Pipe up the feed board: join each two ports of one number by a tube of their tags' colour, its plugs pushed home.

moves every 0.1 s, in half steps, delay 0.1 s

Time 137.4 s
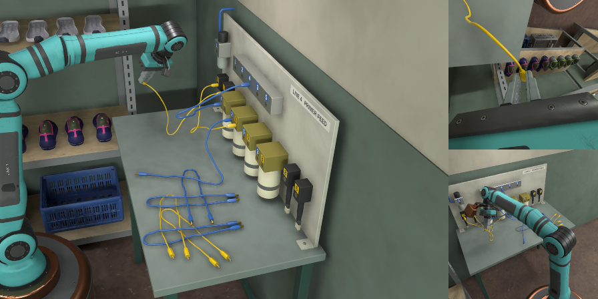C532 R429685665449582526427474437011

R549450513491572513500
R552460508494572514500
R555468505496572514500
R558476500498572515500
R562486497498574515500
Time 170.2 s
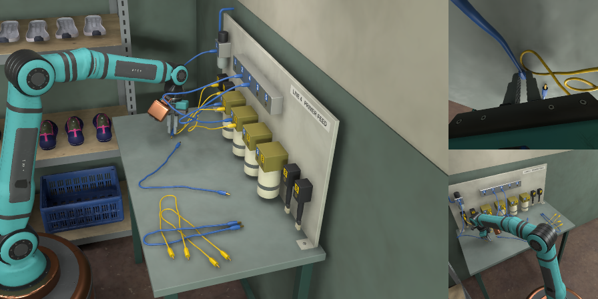C532 R454742667496597477599500484012

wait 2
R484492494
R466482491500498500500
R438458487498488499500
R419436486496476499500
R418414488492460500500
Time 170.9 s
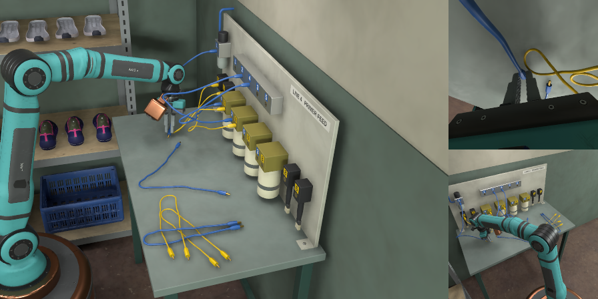C532 R450740666496597477599500485012

R434404494488446501500
R462400498485436500500
R486402502485432498500
R505406503486432496500
R520406503488432493500
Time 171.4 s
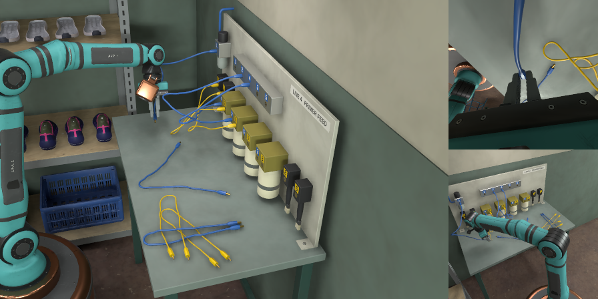C532 R438721665507595469597501523012

R532410501487430491500
R542412501487430491500
R552416500488430489500
R558416500490430488500
R565418496492430486500
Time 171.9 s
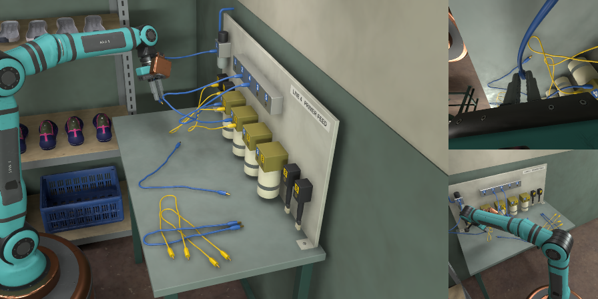C532 R444703666527591469574501567012

R571420494492430486500
R578424490494430485500
R585424490496430485500
R592426486498430484500
R599428484499430482500
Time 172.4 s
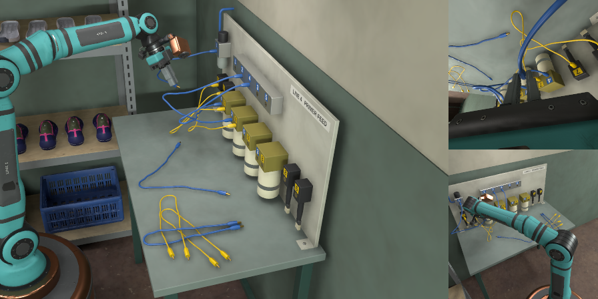C532 R459687665547586483533501595012

R609430481501430481500
R619434479503432482500
R628438476504440486500
R635446476505450488500
R627460480504468491500
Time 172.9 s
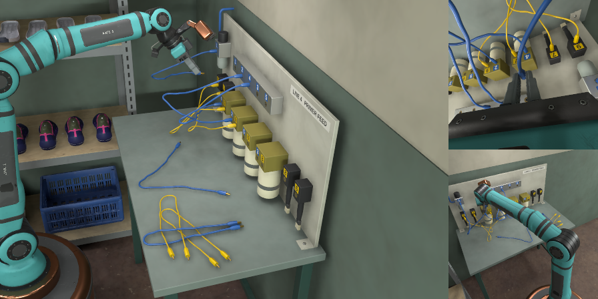C532 R482673662559581509484501599012

R613476487
R581486493
R554494499
R527496501
hold
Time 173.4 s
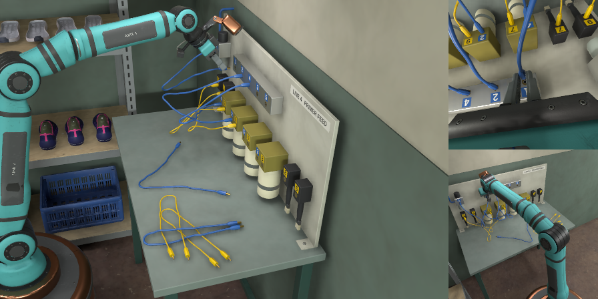C532 R503668660560578518470500595012

hold
hold
hold
R506498500
R513498502
R520498505
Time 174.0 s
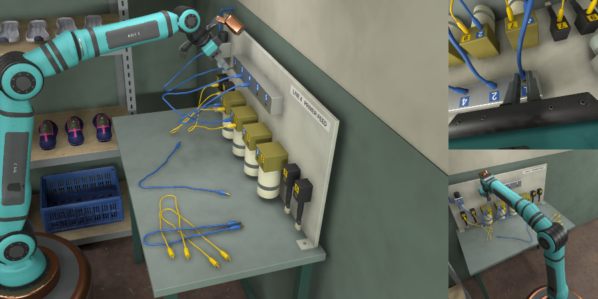C532 R506668660560578518471500596012

R520500505501500498500
R523500506
R526500505503500495500
R529502508502500493500
R529502506
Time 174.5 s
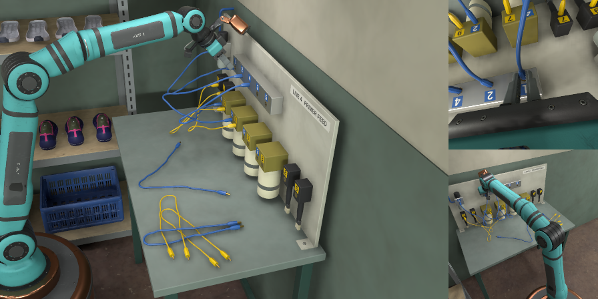C532 R509669661560578519470500596012

R527502507
hold
R518502505502500493500
hold
R507500502501500496500
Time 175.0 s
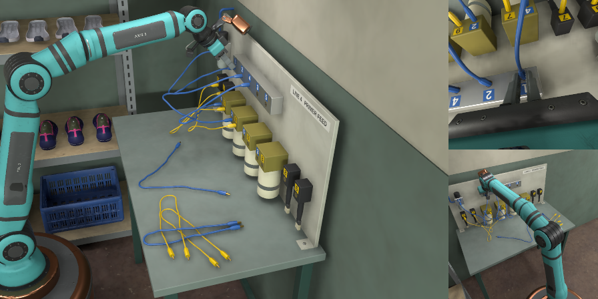C532 R511669662560578519470500596012

R498496499500500500500
hold
R497496497
R498496499
hold
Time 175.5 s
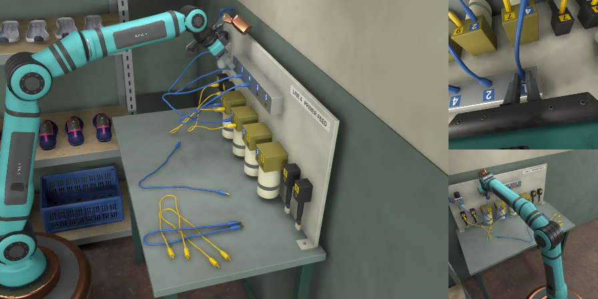C532 R511669662560578518470500596012

hold
R498496499500500500512
hold
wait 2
R491492496
R479484493
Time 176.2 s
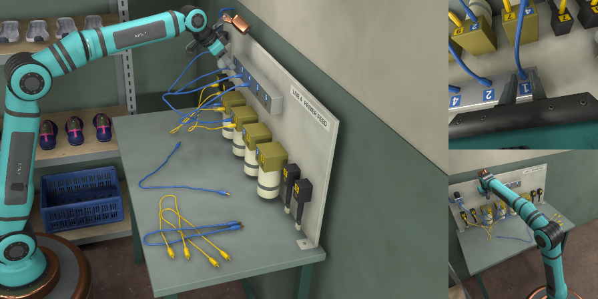C532 R510668662560578518470500595024

R450474491502498499500
R411470488502496499500
R374476488501492498500
R352488490499488498500
R343508495499484498500
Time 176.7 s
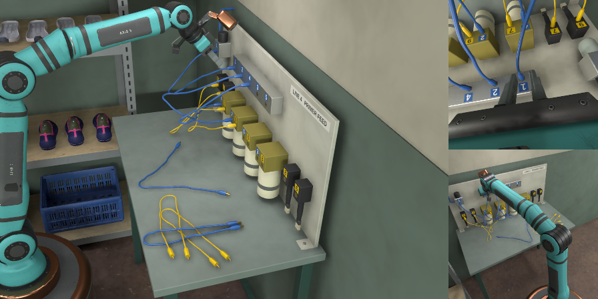C532 R496664660560577521468500595024

R344528499500482500500
R346544500502478499500
R351558501502476499500
R357574503501472498500
R366588505501470498500
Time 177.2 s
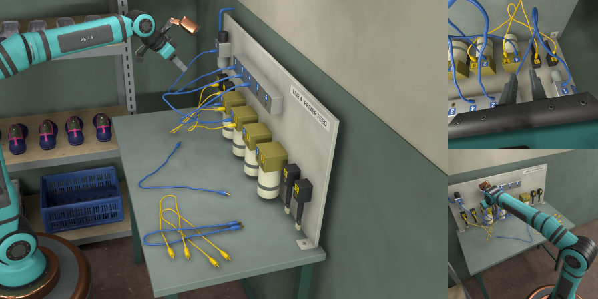C532 R464672660558576529454500589024

R379604507502466499500
R395618509504464499500
R415632510504464499500
R436644508503462497500
R460650505503462497500
